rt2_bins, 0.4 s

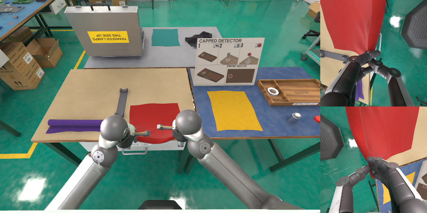R 443 -86 929, 33 -1 -94, 94 -2 33, 0, tips 0 -17 142, 23 -6 144, 0 0 147, -23 4 145. L 418 131 924, 31 0 -95, -95 2 -31, 0, tips 0 -4 141, 23 6 143, 0 -19 147, -23 -7 144. Base. Head 0 52. Camera 129 0 1524, 62 0 -79, 0 -100 0

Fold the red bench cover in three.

0 125 128 127 128 130 128 255 128 128 128 128 128 128 128 128 128 128 128 128 126 128 128 128 129 128 255 128 128 128 128 128 128 128 128 128 128 128 128 128 128 128 128 128
